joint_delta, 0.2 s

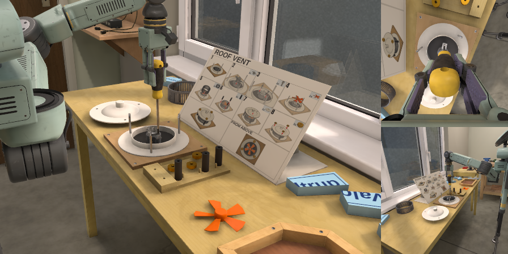R joints -85 113 72 91 66 106 64, 627 275 234, 0 0 -100, -98 -21 0, 35. Torso joints 580. Base. Camera 135 -740 568, 47 78 -40, 86 -51 1

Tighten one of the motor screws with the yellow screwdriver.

R500498498502502501226491 B500500500
